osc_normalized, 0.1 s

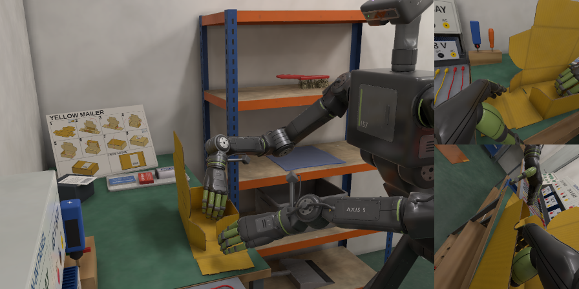R 540 -165 19, 25 2 -97, 10 99 4, 45, tips 15 18 124, 21 77 126, 4 78 125, -12 78 122, -28 80 109. L 527 74 54, 8 -66 -74, -99 3 -14, 96, tips 15 11 123, 21 -104 125, 3 -105 125, -13 -105 122, -28 -104 103. Base. Camera 820 932 556, -25 -93 -27, -96 26 -3

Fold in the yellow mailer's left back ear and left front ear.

[0.000, 0.000, 0.000, 0.000, 0.000, 0.000, 0.02, 0.000, 0.000, 0.000, 0.000, 0.000, 0.000, 0.000, 0.000, 0.000, 0.000, 0.000, 0.000, 0.000, 0.000, 0.000, 0.000, 0.000, 0.000, 0.000, 0.000, 0.000, -1.00, 0.000, 0.000, 0.000, 0.000, 0.000, 0.000, 0.000, 0.000, 0.000, 0.000, 0.000, 0.000, 0.000, 0.000, 0.000, 0.000, 0.000, 0.000]
